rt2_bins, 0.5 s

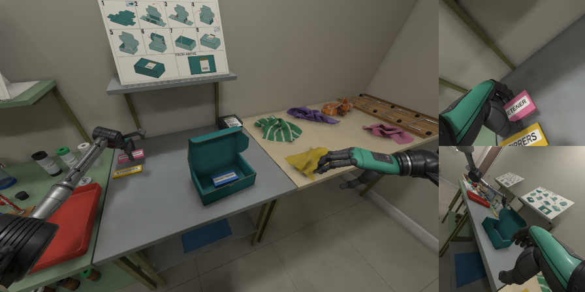R 429 -308 186, 16 46 -88, 26 84 48, 70, tips 15 4 124, 21 89 125, 4 89 125, -13 90 122, -27 92 108. L 621 452 59, 5 4 -100, -90 -43 -6, 45, tips 15 -14 124, 21 -74 125, 4 -74 125, -12 -74 122, -28 -91 109. Base. Head 4 38. Camera 101 6 560, 77 6 -64, 7 -100 0

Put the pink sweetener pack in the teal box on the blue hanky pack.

0 128 128 128 128 128 128 68 128 128 128 128 128 128 128 128 128 128 128 128 128 128 128 84 45 150 135 109 130 174 128 128 128 128 128 128 128 128 128 128 128 128 128 128 128 128 128 128 128 128
